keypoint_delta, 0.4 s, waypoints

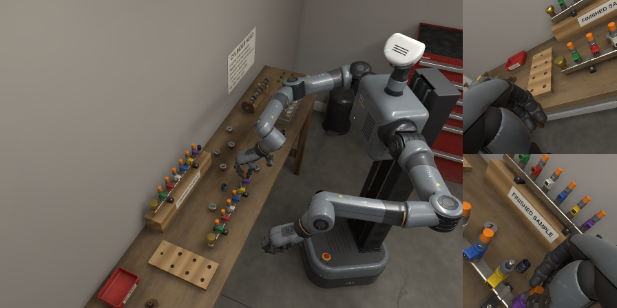R 53 1083 971, 0 100 0, -99 -1 17, 7, tips 17 34 124, 24 58 125, 6 57 125, -13 42 57. L 155 1033 599, 0 100 0, 100 0 3, 41, tips 17 -18 124, 26 -75 124, 6 -76 125, -13 -40 67. Base. Camera 1194, 0 71 71, 100 0 0

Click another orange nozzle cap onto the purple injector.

R500495501515500497484500503t500491499i501510500m500512499r500499504 L499500500501500500501500500t500500500i500501500m500500499r500500500 B500500500
